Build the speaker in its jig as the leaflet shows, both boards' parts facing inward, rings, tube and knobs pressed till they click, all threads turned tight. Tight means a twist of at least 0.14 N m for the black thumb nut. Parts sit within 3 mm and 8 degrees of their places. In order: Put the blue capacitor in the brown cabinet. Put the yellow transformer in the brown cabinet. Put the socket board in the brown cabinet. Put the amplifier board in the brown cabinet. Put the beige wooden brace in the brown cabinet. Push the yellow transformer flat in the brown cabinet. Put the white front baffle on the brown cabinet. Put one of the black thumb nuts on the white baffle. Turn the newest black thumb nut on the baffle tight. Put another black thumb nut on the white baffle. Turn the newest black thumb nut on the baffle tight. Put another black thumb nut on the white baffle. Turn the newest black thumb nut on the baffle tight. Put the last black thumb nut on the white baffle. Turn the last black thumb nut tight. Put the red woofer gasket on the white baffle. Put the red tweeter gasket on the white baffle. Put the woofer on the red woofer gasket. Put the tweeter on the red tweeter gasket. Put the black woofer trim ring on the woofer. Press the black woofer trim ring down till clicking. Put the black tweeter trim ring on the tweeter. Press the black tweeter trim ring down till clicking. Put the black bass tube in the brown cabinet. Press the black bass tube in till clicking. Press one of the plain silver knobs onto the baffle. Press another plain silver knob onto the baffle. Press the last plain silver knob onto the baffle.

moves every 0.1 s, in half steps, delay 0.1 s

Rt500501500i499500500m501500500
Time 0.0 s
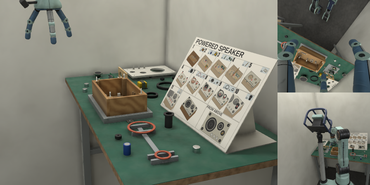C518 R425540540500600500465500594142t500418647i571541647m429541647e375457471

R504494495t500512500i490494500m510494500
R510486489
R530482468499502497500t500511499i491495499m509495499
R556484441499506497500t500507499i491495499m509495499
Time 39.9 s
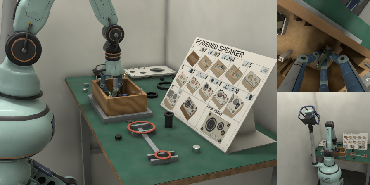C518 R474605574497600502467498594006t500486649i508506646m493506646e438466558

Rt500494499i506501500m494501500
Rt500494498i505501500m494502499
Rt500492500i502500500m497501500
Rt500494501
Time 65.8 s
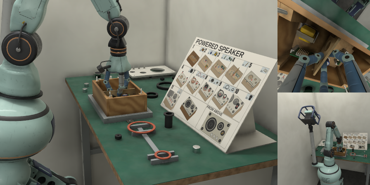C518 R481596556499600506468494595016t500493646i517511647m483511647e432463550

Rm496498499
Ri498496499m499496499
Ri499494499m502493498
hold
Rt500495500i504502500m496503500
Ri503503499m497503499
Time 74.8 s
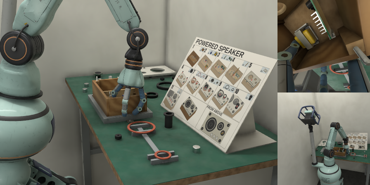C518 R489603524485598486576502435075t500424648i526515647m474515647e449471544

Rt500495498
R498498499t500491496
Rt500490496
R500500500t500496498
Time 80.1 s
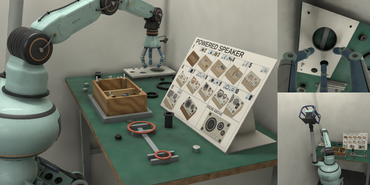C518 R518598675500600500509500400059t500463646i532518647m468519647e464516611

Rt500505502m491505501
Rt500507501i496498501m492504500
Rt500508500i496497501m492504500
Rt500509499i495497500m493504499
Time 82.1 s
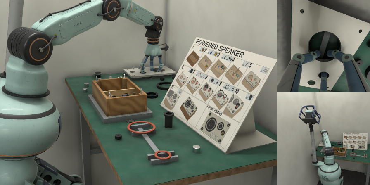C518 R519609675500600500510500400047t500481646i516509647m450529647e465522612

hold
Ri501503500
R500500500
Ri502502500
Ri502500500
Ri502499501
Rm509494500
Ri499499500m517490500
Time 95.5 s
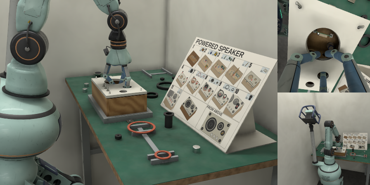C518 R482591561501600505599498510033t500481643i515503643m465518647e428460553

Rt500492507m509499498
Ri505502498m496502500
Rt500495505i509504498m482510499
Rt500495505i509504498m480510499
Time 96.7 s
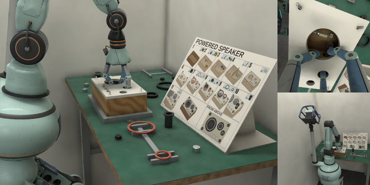C518 R482591561502600504599498510047t500479646i520504643m452525648e428459553

Rt500499503i491503501
Rt500498503i497505500
hold
R500502500
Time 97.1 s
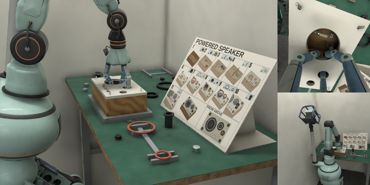C518 R481591561501600503600498510043t500480648i513505644m452525648e428459553

R499502502
R499486504t500499498i509501500
R499468502t500499496i512499498
R500472500t500500497i512501500m500501500
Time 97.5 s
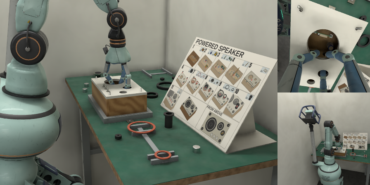C518 R481589561502600503599498510047t500479648i517507643m452525648e427459553

Rt500500499i502503502m500502499
R500500500t500500501i497504503
Ri494503503
Rm499501500
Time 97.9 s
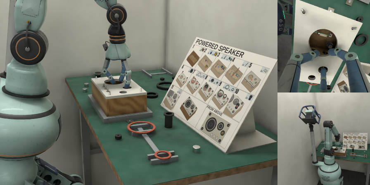C518 R481586561502600503599498510051t500479646i522509645m452527647e423458552

hold
R499498502
R497498501501500503500m500501500
hold
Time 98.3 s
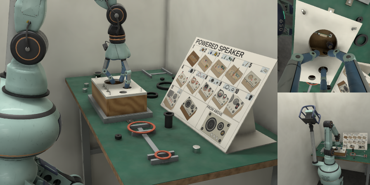C518 R481586562502600504599498510050t500479646i519510646m451527647e423458552

R500500500
hold
hold
R504486506500496500500t500495501i504503501m510494500
R510474516500490500500
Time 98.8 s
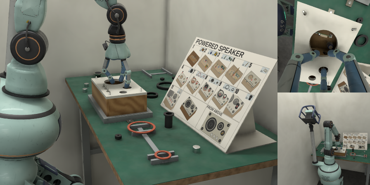C518 R481585562501600504599499511049t500478646i519511646m453527647e423458552

R528472545499476497500t500496500i504502500m510494499
R548478572499460497500m510494500
R561486589499448497500m511494500
R563494592499440497500m510494500
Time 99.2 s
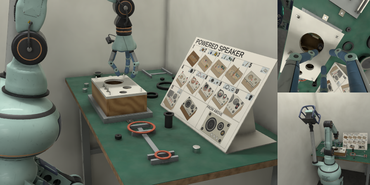C518 R490580576501600503593498537045t500474646i523513646m466520647e428459554

R563496592499436497500m511494500
R561498591499432497500t500503499i496498499m503498499
R560500587499430496500t500511496i487493494m511494495
R560502587499428496500t500502499i498499499m503498499
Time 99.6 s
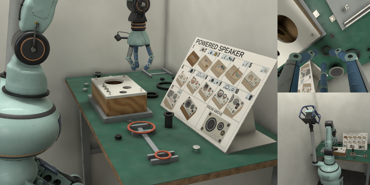C518 R504579595502600501563498578033t500477645i519511645m475514645e441465563

R558502586497428497500t500506498i492496497m511494497
R558502586497428497500t500493503i507504504m499501503
R558504586497428497500i506504503
R558506586497428497500t500494502
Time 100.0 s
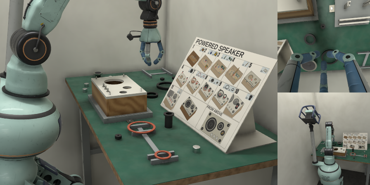C518 R517580614503600499512500599030t500476646i519511646m479512646e452474573

R557508584499428497500m498501501
R558512586499428497500
R559516589496430499500
R560520587496432499500
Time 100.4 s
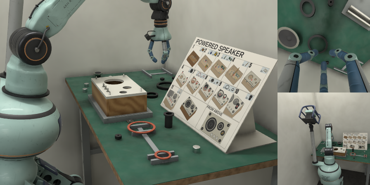C518 R530582633504600498459503591035t500474646i522513647m478513647e463488586

R560530587496434499500
R557544584497438497500
R545562567499446497500
R532572544498456499500
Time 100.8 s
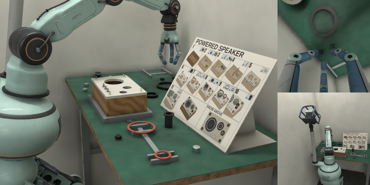C518 R541591650505600497423506563035t500474646i522513647m478513647e472512598

R518560523498470499500
R508540509501484498500
R501520503501492498500
hold
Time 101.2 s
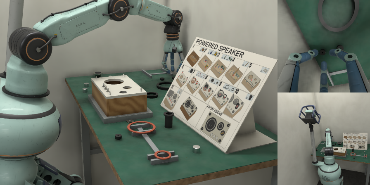C518 R544600653505600496414506551035t500474646i522513647m478513647e474521601

R500502500
hold
hold
R506516506
R511532510
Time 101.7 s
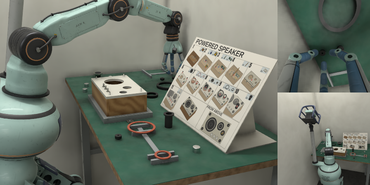C518 R544601654506600496414507550035t500474646i522513647m478513647e475523602

R510540508501500498500
R503536503
R500522500
hold
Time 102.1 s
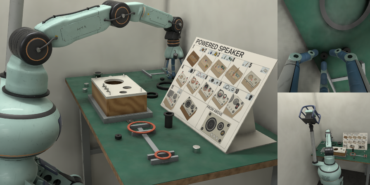C518 R545608655506600497414507550035t500474646i522513647m478513647e476528603

hold
Rt500505500i496497500m504497500
hold
Rt500505500m504497500
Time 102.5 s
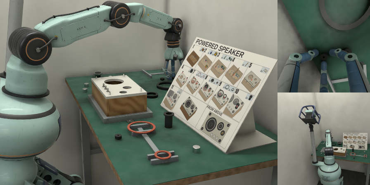C518 R545609655506600497414507550033t500476647i522513647m479512647e476528603

Rt500505500i495497500m505497500
Rt500505500i495497500m505498500
Rt500505500i495497500m505498500
Rt500505500i494496499m505497500
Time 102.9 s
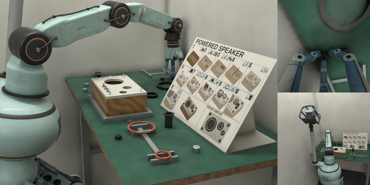C518 R545609655506600497414507550023t500483647i520512648m485509647e476528603

Rt500499500i493496499m501499500
Rt500499500
Ri497498499m499499499
Rt500507498i494497497m507495497
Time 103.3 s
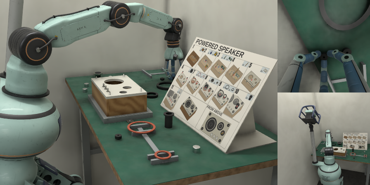C518 R545609655506600497414507550019t500483647i516509647m485509647e476528603

Rt500512495i487493493m514491493
Rt500515493i483490490m519489489
hold
R500494500i484491491m517489490
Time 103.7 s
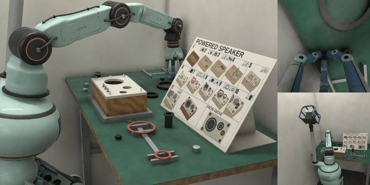C518 R545609655507600497414507550015t500485646i515508646m487509647e476528603

R500480500i484492491
R497450495
R494418485
R488402465500502500500
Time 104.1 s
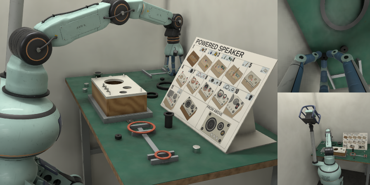C518 R545599654507600497414508550015t500485646i515508646m487508647e474521601

R479406436
R470422412499502502500
R463440395499504502500i484493492
R457458385
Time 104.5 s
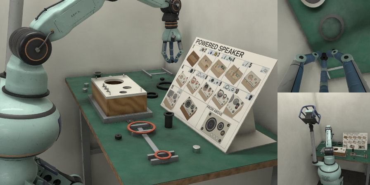C518 R539582636507600497415507552015t500485646i515508646m487508647e467495589

R457472381499502502500
R457480381499502502500
R457484379499504502500
R456488376
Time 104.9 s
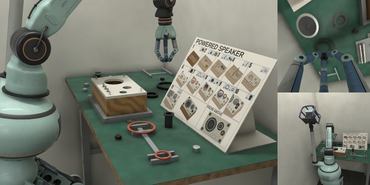C518 R529577610507600498416507554015t500485646i514508646m486508647e457477573

R455494378497502501500
R457496381497504501500
R457498381
R457500379497502501500
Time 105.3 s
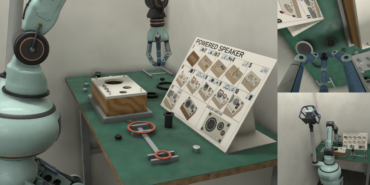C518 R519576584506600498417507555015t500485646i514508646m486508647e445467561

R457500379497502501500
R457502379
R457506379497504501500
R459510386
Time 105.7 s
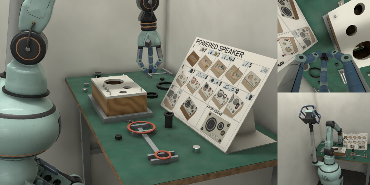C518 R509576558506600497418507557015t500485646i514508646m486508647e436462554

R463514395i484494492m518490489
R473518422
R485524455498502499500
R495522482
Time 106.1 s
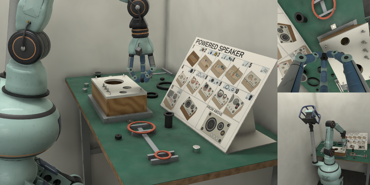C518 R503579541506600497418507558015t500486646i514509646m486508647e433461551

R500512494
hold
hold
hold
